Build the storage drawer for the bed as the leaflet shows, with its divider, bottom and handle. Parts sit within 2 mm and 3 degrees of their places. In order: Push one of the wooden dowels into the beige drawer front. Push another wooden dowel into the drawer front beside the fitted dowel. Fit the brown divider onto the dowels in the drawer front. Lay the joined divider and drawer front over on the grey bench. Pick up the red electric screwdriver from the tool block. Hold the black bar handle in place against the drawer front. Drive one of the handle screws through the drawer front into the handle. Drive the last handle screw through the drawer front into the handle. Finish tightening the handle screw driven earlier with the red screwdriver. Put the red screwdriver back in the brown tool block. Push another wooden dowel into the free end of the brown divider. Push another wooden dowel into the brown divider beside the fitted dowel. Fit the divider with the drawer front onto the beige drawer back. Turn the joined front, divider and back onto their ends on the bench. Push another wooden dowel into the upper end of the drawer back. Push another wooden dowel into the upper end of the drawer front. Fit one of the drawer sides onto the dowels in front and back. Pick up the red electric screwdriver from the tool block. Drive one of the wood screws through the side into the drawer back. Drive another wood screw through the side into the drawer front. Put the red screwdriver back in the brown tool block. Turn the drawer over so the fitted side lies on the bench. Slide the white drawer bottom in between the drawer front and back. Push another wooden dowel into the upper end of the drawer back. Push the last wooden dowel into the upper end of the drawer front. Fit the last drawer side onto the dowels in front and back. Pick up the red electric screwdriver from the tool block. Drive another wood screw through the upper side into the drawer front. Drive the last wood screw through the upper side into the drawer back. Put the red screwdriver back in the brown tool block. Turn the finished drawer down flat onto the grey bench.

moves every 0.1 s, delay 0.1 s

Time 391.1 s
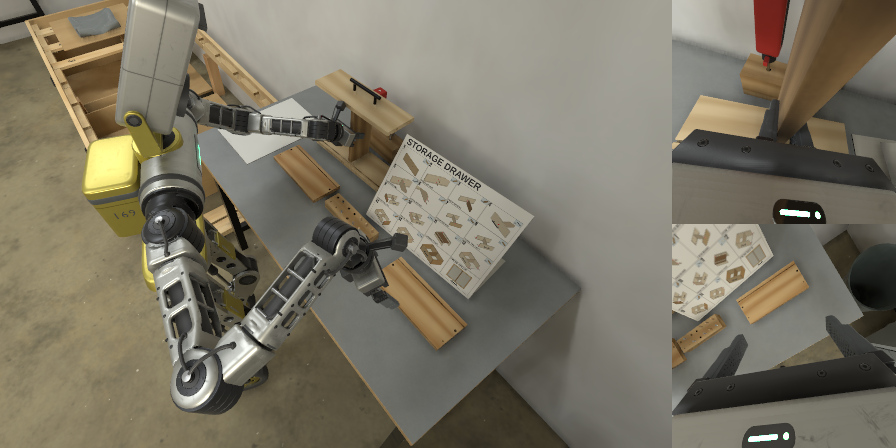C553 R524672344545588513529500404110e452646287 L521713513565553554563500422015e418698508

L484457483501511501500
L480456479502516501500
L478455477502518500500
L477456475502520500500e485481522
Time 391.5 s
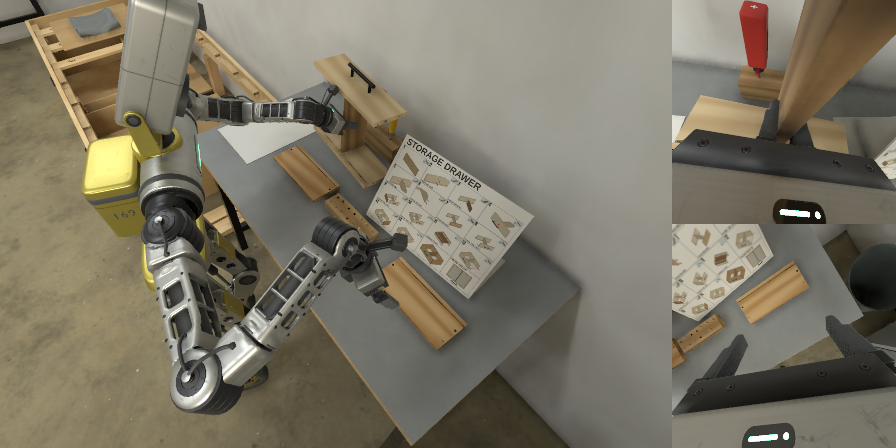C553 R524672344546588513529500404110e452645287 L513697504573556539545504411015e414693516

L477456473503522499500e484478523
L476457472504523498500
L476459470505524497500
L478458469505525495500
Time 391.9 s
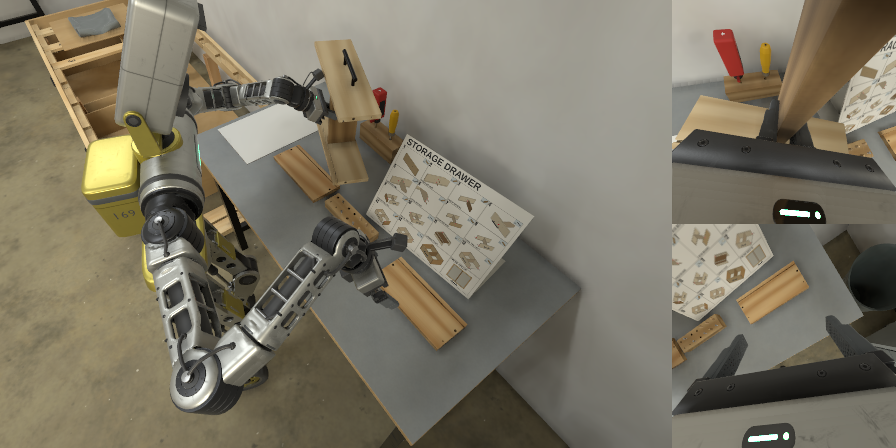C553 R524672344545588513529500404110e452646287 L503681493582555515512508401015e407683524

L479459467506525493500
L481460465506525492500
L482462462507525491500
L484465460507525489500
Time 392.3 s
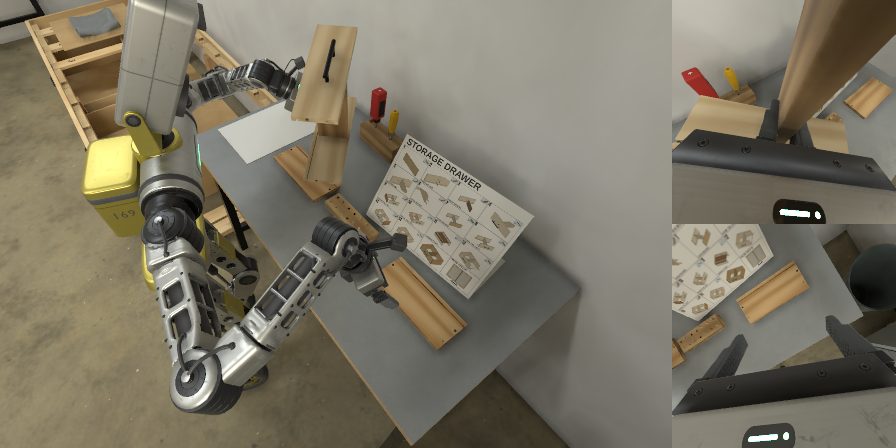C553 R524672344546588513529500404110e452646287 L494666478587548487476519405015e403676529

L487467459507524488500
R499500500 L490470458507523487500
L492473456507523486500
L494477455507523486500
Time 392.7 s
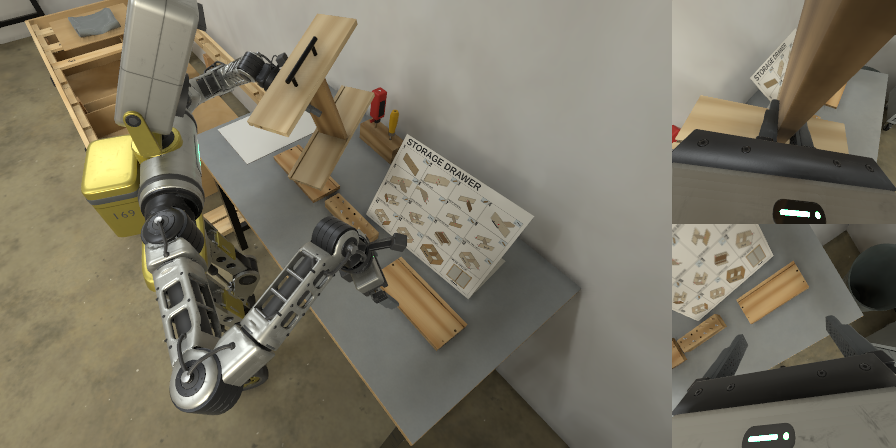C553 R524672344546588513529500404110e452646287 L490654460585536461449537422015e406674529

L496480454507522485500
L499483453507521484500
L501487452507521484500
L503490452506520484500
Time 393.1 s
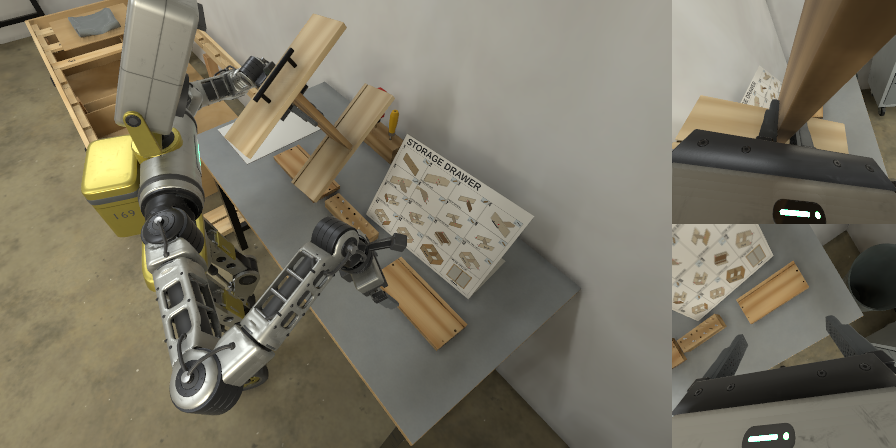C553 R524672344546588513529500404110e452646287 L489648440575524439438559447015e418676524

L504494453506520484500
L505498454506520483500
L506503455506519483500
L506508458505518483500
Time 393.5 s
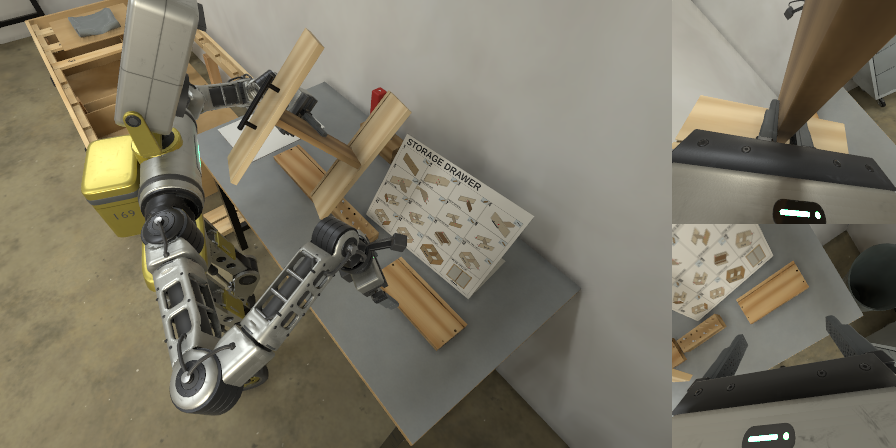C553 R524672344546588513529500404110e452646287 L491647422561515422443577470015e426678518

L505511462505517484500
L504514469504516485500
L503517475503515487500
L502520481503514489500
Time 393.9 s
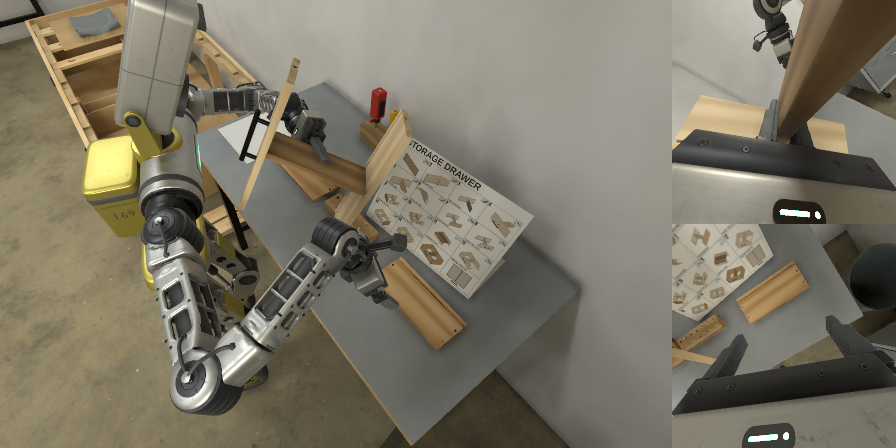C553 R524672344546588513529500404110e452646287 L493654405539508408462592492015e435681510

L501522486502512489500
L499525490502512489500
L497529493501512489500
L495534498500513489500
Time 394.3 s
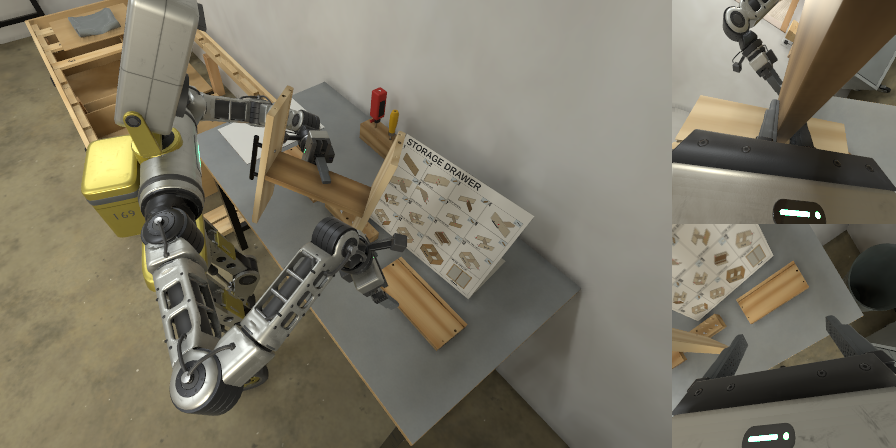C553 R524672344546588513529500404110e452646287 L493666400521506402479598501015e435690502

L494540502499513490500
L494543507499512491500
L494545509499510492500e488518489
L496543511499508494500e490513492
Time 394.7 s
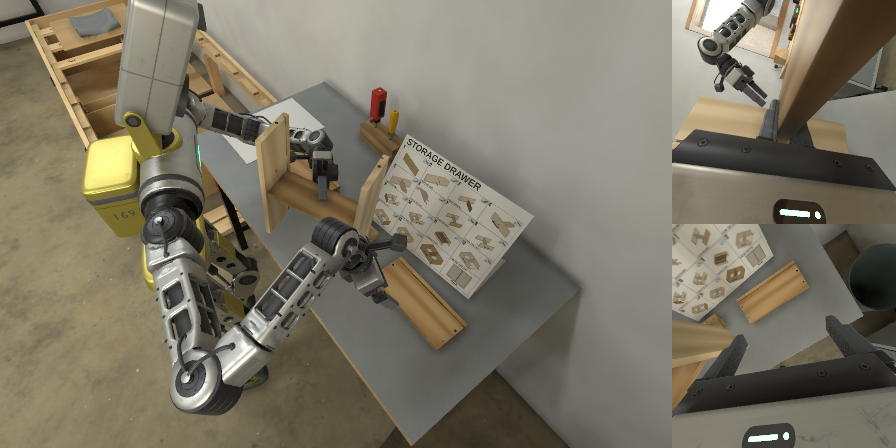C553 R524672344546588513529500404110e452646287 L491684403503502400495600502015e429701494

L497540510499506496500e492510492
L499533507499504498500e494507493
L499527504
L500519501500500501500e495509490
